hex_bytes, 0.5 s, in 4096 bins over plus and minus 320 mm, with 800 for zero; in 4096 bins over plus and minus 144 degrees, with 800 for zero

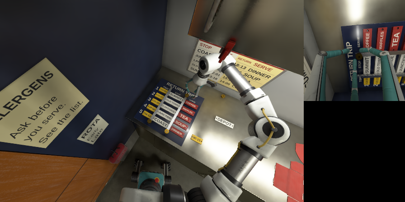R 275 742 436, 0 100 2, -91 1 -41, 38, tips 0 -24 199, 23 13 199, -21 14 199. Base. Camera 817, 0 89 45, 100 0 0

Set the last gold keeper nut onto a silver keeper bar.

93D4978058327CB8D2C648007FB8078008008007F67FC801800800800
